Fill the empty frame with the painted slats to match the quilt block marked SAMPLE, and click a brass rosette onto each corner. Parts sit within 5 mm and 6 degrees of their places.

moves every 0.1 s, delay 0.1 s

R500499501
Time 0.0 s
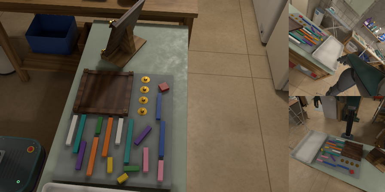C554 R343683308501600500599499488096t515488623i521606624m504606625r487607622l472604602e244667311

B503502500
B510507500
B520514500
B530522501
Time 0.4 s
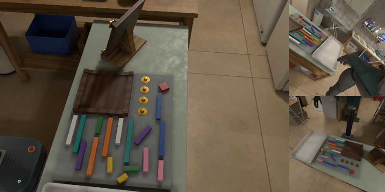C554 R346682310501600500599499488096t515488623i521606624m504606625r487607622l472604602e248667313

B540529501
B547534501
R502500502 B553538501
B556540501
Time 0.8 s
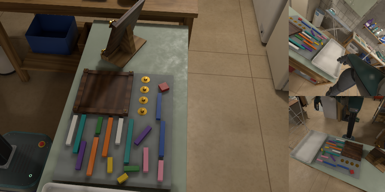C554 R367683321501600500599499488096t515488623i521606624m504606625r487607622l472604602e268667323

B557541501
B556540501
B554538501
B549535500
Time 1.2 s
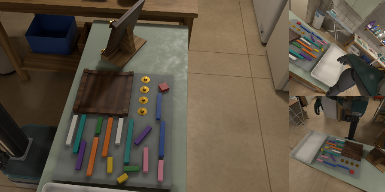C554 R392683335501600500599499489096t515488623i521606624m504606625r487607622l472604602e292667337

B543531500
B535525501
B526519501
B516511500
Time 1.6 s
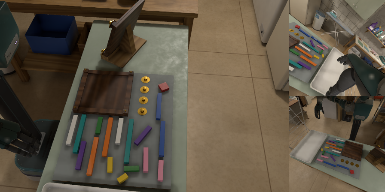C554 R409683345500600500599500489096t515488623i521606624m504606625r487607622l472604602e308667346

hold
hold
hold
hold
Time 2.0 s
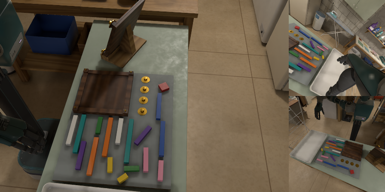C554 R409683345501600500599499489096t515488623i521606624m504606625r487607622l472604602e310667347

hold
hold
hold
hold
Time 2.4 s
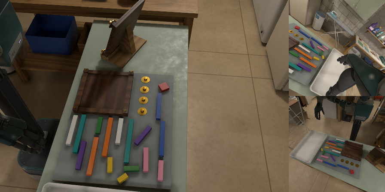C554 R410683345501600500599499489096t515488623i521606624m504606625r487607622l472604602e310667347

hold
Rm500497500
Ri498500500m500480498r500487501l500497502
Ri496500500m501453483r500460494l502476507
Ri495500500m502444459r502439468l506444494
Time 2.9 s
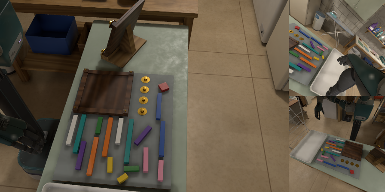C554 R410683345501600500599499489091t515488623i519606624m504583622r487590622l472598606e310667347

Rm502460454r503449451l507439465
Ri498500500m501484467r502475453l504462454
Rr501495474l501490464
Rm500500496l500501488
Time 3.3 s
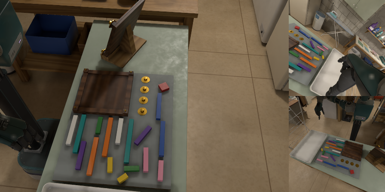C554 R409683345501600500599499489071t515488623i516605624m506543576r490540569l478538565e310667347

Rt500501500i500499500l501501495
R503500509500499499500t500506501i500493501r500500499
R507501520500498499500t500512501i500489501
R513503533499497498500t500514501i499486498
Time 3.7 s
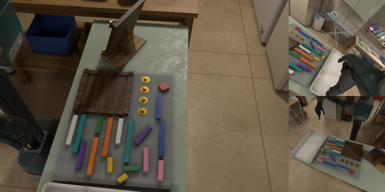C554 R411683348502600500599498490062t515494624i516598625m506544575r490540566l479539560e311667346

R517504543499497498500t500513495i500486491
R520505550500497497500t500512489i500486484
R520505554500496497500t500512483i501489485
R519505555500496497500t500509487i501490492
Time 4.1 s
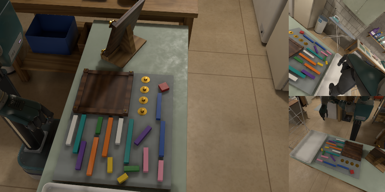C554 R418685367505600499600495494035t516512614i516579610m506544575r490540566l479539560e320668342

R518505555500496497500t501511492i501491497
R518505555500496497500t501509497i501496500
R517505555500496497500t501503499i501497500
R516505556500496497500t500502500i500499500
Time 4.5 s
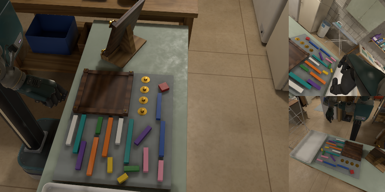C554 R427687391510600499600490501021t517522606i517571608m506544575r490540566l479539560e343675337

R514505556500496497500t500501500e575523504
R513504556500496497500t500502500e574516512
R512504556500496497500t500500499i500498499l500500499e571512518
R510505556500496497500i500499500e569508526
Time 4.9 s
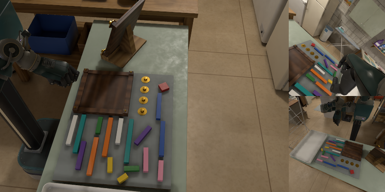C554 R432689410513599500599487505019t517523606i517570608m506544575r490540566l479539560e375683341

R510505556500496497500t500501500e565506530
R509505556500496497500i500501500e556493532
R508505556500496497500e548485531
R506505556500496497500e543479532
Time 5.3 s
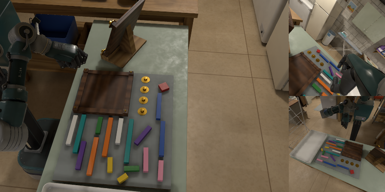C554 R437691433517599500598483510018t517524606i517570607m506544575r490540566l479539559e400681355

R505505556501496497500e538476535
R505505556501496497500e536478539
R504505555501496497500e534483542
R503505556501496497500e531482544
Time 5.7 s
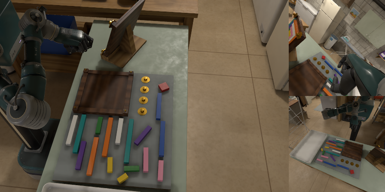C554 R440694455520598502597480516018t517524606i517570607m506544575r490540566l479539559e416672371

R502505556501496497500e527482547
R501505552500496497500
R500504547501497497500
R499503537501497498500
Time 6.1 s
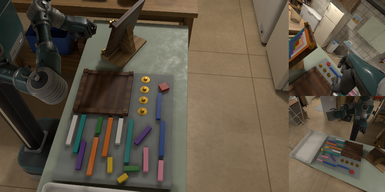C554 R441696476524597503595476520018t517524606i517570607m506544575r490540566l479539559e426667390

R499502527501497498500
R499501515
hold
R499500502
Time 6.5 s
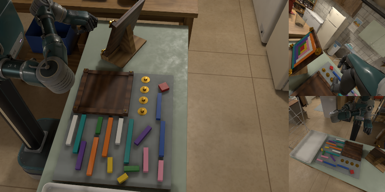C554 R441696483525597505594474522018t517524606i517570607m506544575r490540566l479539559e428667397

hold
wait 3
R498500502
R497499502
hold
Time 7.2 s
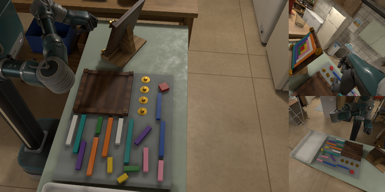C554 R441696483525597505594474522018t517524606i517570607m506544575r490540566l479539559e429667397

hold
R499500502
hold
R500502499t501503500i500497500
R504509492500501501500t500502499m500500499
R508517483499503502500t501500500i500500501m500500499
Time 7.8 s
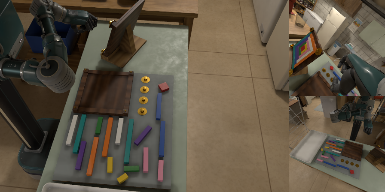C554 R441697483525597505594474522016t517525606i517569607m506544575r490540566l479539559e428668395

R513526473499504502500t500501500i500499500
R516532467499504503500t500505499i501494498m500500498r500501498l500500499e485520462
R518536463500504503500t500501500i500498500m500500501r500501500l500500501
R519536462500504503500t500503499i500497499m501500500r500500499l501500500
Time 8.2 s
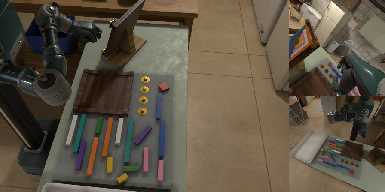C554 R447708471522598503596478518011t517528606i518565607m506544573r490540565l478539559e423676382

R519537462500504503500t500498501i500502501m500500502r500500501
R519538462499504503500e473521462
R520538461499504503500e472517467
R520537461500504503500e471515469
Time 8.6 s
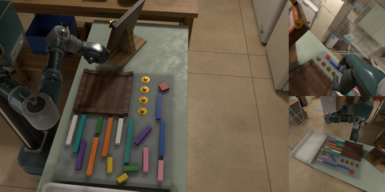C554 R455723455518598501598482513013t517527606i518567608m506543574r490540566l479539559e413685367

R519538461500505503500e473516474
R520537461500505503500e475513478
R520537462500504503500
R520537462500504503500
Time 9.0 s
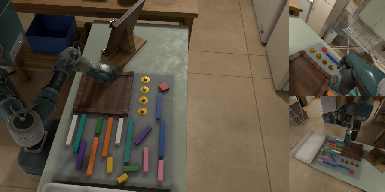C554 R463739438513599500599487506013t517527606i518567608m506544575r490540566l479539559e403690358

R519537461500504503500
R520537461500504503500
R520537461500504503500
R520538461500505503500e491506495
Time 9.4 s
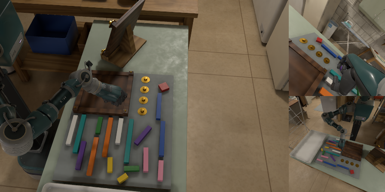C554 R471754422508600500600492501013t517527606i518567608m506544575r490540566l479539559e396695354

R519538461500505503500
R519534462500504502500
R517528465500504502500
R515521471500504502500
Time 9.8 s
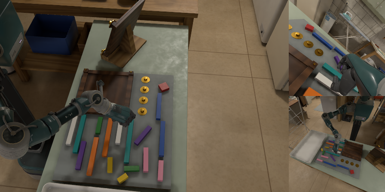C554 R479769406503600499600496495013t517527606i518567608m506544575r490540566l479539559e394697353

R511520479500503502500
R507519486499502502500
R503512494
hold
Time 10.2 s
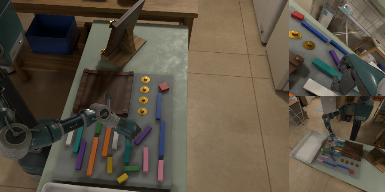C554 R483777397500600499600500491013t517527606i518567608m506544575r490540566l479539559e395700355

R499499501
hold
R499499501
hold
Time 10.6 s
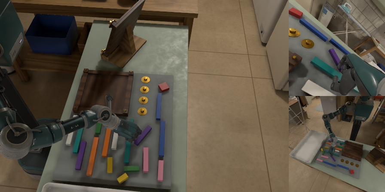C554 R483777397500600499600500491013t517527606i518567608m506544575r490540566l479539559e395700354

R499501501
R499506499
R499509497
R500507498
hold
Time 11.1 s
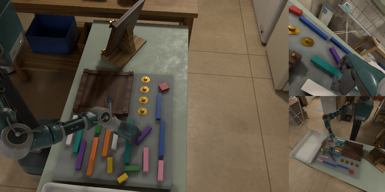C554 R483780396500600499600500491013t517527606i518567608m506544575r490540566l479539559e395701355

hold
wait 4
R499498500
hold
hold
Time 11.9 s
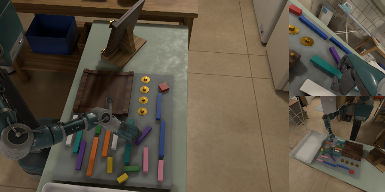C554 R483780396500600499600500491013t517527606i518567608m506544575r490540566l479539559e395701355

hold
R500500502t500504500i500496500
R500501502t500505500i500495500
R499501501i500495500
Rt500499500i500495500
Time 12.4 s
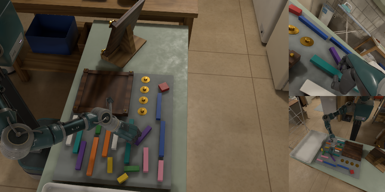C554 R483780396500600499600500491008t517530607i518563608m506543575r490540566l479539559e395701355

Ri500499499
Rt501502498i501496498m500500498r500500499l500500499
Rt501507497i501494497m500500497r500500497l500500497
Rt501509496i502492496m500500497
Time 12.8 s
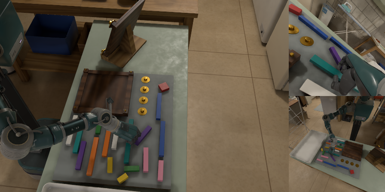C554 R483780396500600499600500491008t518530606i518562608m506543573r490540565l479539558e395701355

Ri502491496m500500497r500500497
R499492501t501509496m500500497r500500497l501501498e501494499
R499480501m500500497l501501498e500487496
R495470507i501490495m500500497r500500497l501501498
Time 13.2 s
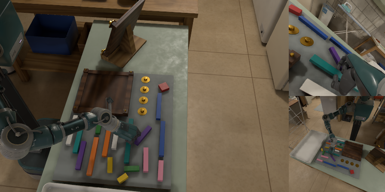C554 R483777396501600499600499491008t518530607i519562608m506544569r490540561l479540555e395699354

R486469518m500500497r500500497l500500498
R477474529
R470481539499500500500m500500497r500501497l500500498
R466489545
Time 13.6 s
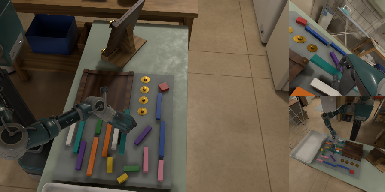C554 R476767406501600498600499491008t518530607i519562608m506544566r490540558l479540553e393696352

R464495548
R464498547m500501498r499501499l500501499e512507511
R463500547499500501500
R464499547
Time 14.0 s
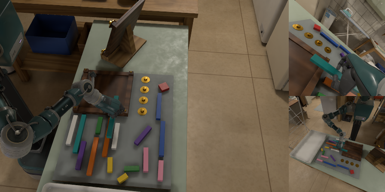C554 R462765424501600498600499491008t518530607i518562608m506544563r490542556l478541551e398699356

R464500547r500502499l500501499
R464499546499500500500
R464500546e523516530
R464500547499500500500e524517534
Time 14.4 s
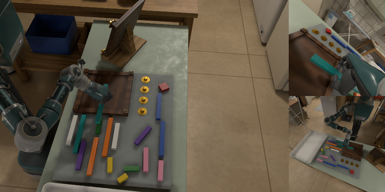C554 R447766443501600497600499491008t518530607i518562608m506545563r490543556l478542550e406706366

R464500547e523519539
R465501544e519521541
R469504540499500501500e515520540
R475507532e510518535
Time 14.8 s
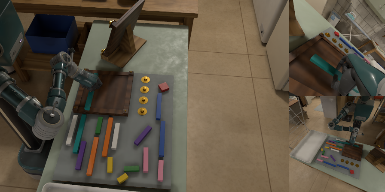C554 R434766461500600496600499491008t518530607i518562608m506545563r490543556l478542550e414714382

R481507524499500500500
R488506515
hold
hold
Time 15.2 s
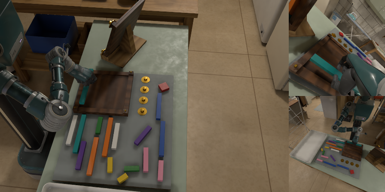C554 R429769468500600495600499491008t518530607i518562608m506545563r490543556l478542550e416719390

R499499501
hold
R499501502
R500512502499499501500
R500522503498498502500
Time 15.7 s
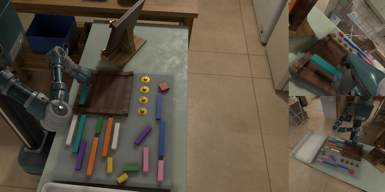C554 R429769468500600495600499491008t518530607i518562608m506545563r490543556l478542550e415719391

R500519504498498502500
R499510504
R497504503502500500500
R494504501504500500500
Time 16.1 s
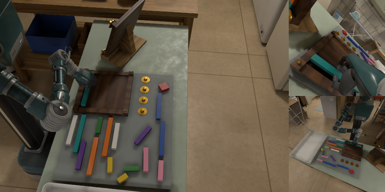C554 R429776469498600493600502493008t518530607i518562608m506545563r490543556l478542550e414722391

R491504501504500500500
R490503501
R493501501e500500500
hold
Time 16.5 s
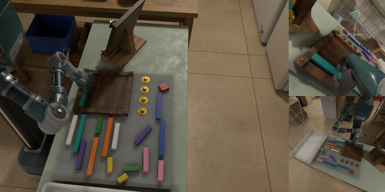C554 R426777469498600497600502493008t518530607i518562608m506545563r490543556l478542550e413723390

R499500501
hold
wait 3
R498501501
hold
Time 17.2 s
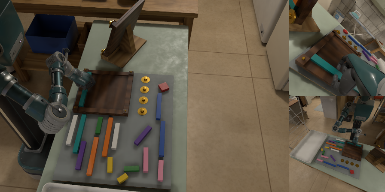C554 R426777469498600497600502493008t518530607i518562608m506545563r490543556l478542550e413723390

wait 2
Rt500504498i501495498
R499501501t500499500i500499500
Ri500501500
Rt500498500i500502500
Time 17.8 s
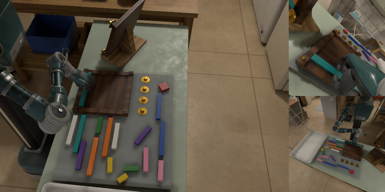C554 R426778469498600497600502493008t518530607i519562608m506545563r490543556l478542550e413723390

Rt500497500i500503500
Rt500497500i500503500
Ri499503500m500499504r500498504l500499503
Rt499500500m500498507
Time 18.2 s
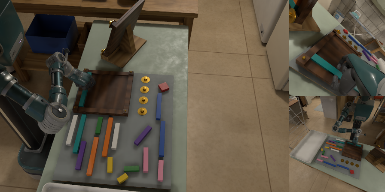C554 R426778469498600497600502493013t518527607i519565608m506545563r490543556l478542551e413723390

Rm500499509r500498507l501498506
Rt499500499r500500504l500499503
R500500501m500501504r500500504l501498503
Rr500500502l501499503
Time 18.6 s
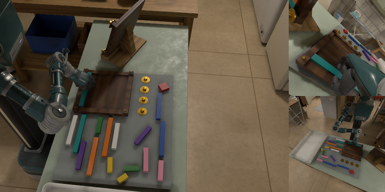C554 R426778469498600497600502493013t517527607i518567608m506543572r490541562l478540556e413723390

Rm500500502r500500502
Rr500500502
Rl500500501
R499499501r500499501l500500501
R499493501
